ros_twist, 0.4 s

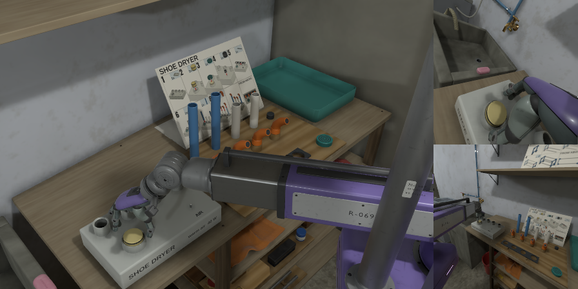R 74 713 122, -4 0 -100, 6 100 0, 74, tips 15 2 122, 24 91 123, 6 91 123, -8 30 73, -18 31 65. Base. Camera -578 339 918, 78 19 -60, 23 -97 0

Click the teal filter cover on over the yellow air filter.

twist: {linear: {x: 0.134, y: -0.078, z: 0.086}, angular: {x: 0.00, y: 0.00, z: -0.28}}
gripper: {position: 0.091}
thumb: {thumb_x: 0.000, thumb_y: -0.010, thumb_z: 0.000}
index: {index_x: 0.000, index_y: 0.012, index_z: -0.003}
middle: {middle_x: 0.000, middle_y: 0.014, middle_z: 0.000}
ring: {ring_x: 0.000, ring_y: 0.001, ring_z: 0.007}
little: {little_x: 0.000, little_y: 0.004, little_z: 0.015}
cmd_vel: {linear: {x: 0.000, y: 0.000}, angular: {z: 0.000}}
